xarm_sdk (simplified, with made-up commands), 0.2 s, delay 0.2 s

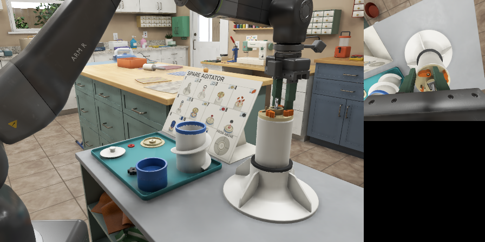R 397 -581 248, 1 0 -100, -95 -33 -1, 36. Base. Camera -296 -319 437, 95 0 -31, -1 -100 -2
arm.set_servo_cartesian([396.8, -581.2, 248.4, -179.6, 0.2, -70.9])
arm.set_gripper_position(280)
base.move(0.0, 0.0, 0.0)

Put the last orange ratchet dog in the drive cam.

arm.set_servo_cartesian([398.2, -578.3, 270.5, -179.7, 0.0, -70.4])
base.move(0.0, -0.1, 0.0)
